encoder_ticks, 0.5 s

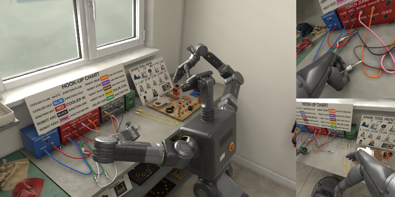R joints 143 72 -88 101 -58 95 -121, 396 -281 331, -27 55 -79, 94 -3 -34, 96, tips 15 -12 123, 21 106 124, 4 106 125, -13 107 122, -28 104 102. L joints 122 51 -125 128 -131 78 -48, 490 234 1, 16 -17 -97, -74 -68 0, 0, tips 18 -37 105, 19 -53 107, 6 -43 70, -9 -40 62, -20 -39 56. Torso joints 169. Base. Camera -372 988 974, 56 -68 -47, -77 -64 2
3676,2863,1051,3197,1387,3134,670,96,15,-12,123,21,106,124,4,106,125,-13,107,122,-28,104,102,3431,2633,621,3505,559,2932,1506,0,18,-37,105,19,-53,107,6,-43,70,-9,-40,62,-20,-39,56,169,0,0,2048

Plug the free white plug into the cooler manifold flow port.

3676,2863,1051,3196,1387,3134,670,96,15,-12,123,21,106,124,4,106,125,-13,107,122,-28,104,102,3554,2707,658,3551,680,2975,1406,0,19,-49,99,21,-41,100,6,-43,64,-10,-41,57,-21,-40,52,168,0,0,2048
